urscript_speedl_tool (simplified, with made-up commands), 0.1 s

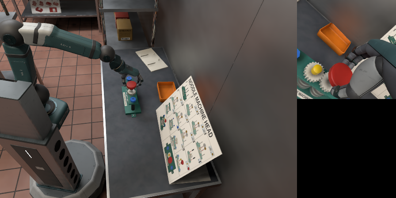R -41 728 776, 0 100 0, 99 0 15, 49, tips 15 15 124, 24 78 125, 6 78 125. Base. Camera 883, 5 73 68, 100 -7 0

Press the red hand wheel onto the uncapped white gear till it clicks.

speedl(in_tool([0.003, 0.003, 0.020, 0.00, 0.00, 0.00]), a=5)
rq_move(165)
set_thumb([0.000, 0.000, 0.000])
set_index([0.000, 0.000, 0.000])
set_middle([0.000, 0.000, 0.000])
set_base([0.000, 0.000, 0.00])
